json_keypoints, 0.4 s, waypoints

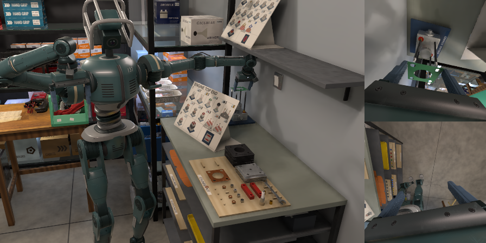R 359 -298 418, 0 0 -100, 0 -100 0, 110. L 145 806 228, -37 14 -92, -35 -94 0, 88. Base. Camera 1524 -628 842, -75 53 -40, 58 82 1
{"right": {"points": [359.3, -298.0, 537.8, 359.3, -233.0, 417.9, 359.2, -363.0, 417.8]}, "left": {"points": [189.1, 789.9, 338.1, 126.4, 756.1, 227.6, 164.1, 856.8, 227.7]}, "base": [0.0, 0.0, 0.000]}

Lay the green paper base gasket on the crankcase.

{"right": {"points": [359.7, -298.4, 537.6, 359.6, -233.3, 417.7, 359.5, -363.3, 417.6]}, "left": {"points": [180.7, 794.9, 336.2, 119.9, 760.6, 225.4, 156.0, 859.1, 224.7]}, "base": [0.1, -0.1, 0.000]}
